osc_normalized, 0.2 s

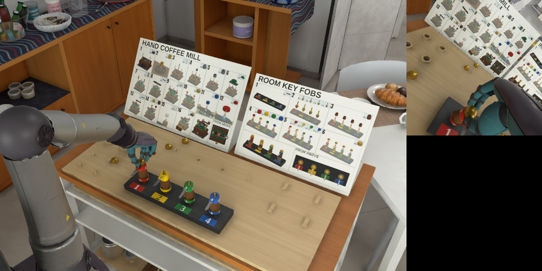R 441 204 946, -1 0 -100, 98 22 -1, 18, tips 15 30 124, 24 62 125, 6 63 125, -10 43 56, -22 42 51. Base. Camera -104 -610 1783, 56 55 -61, 69 -72 -1

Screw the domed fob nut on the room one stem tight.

[0.004, -0.002, 0.003, 0.003, -0.004, -0.357, 0.93, 0.001, 0.013, -0.006, 0.004, -0.013, -0.001, 0.000, -0.008, -0.002, 0.000, 0.000, 0.000, 0.000, 0.000, 0.000, 0.000, 0.000, 0.000]
